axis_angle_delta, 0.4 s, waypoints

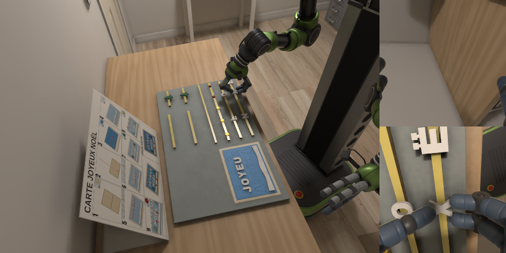R 372 -197 23, 2 -1 -100, -95 31 -2, 14, tips 0 -16 129, 12 15 131, -12 15 131. L 492 370 144, 94 -5 -34, -34 2 -94, 126, tips 0 75 145, 12 -74 147, -12 -74 147. Base. Camera 869 469 776, -25 -61 -76, -88 47 -9

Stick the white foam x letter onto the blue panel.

right position: 1.6 2.3 2.2; gripper: 1.1; thumb: 0.0 0.2 -0.1; index: 0.0 -0.2 0.0; middle: 0.0 -0.2 -0.1
left position: 0.0 0.0 0.0; thumb: 0.0 0.0 0.0
base: 0.0 -0.1 0.0
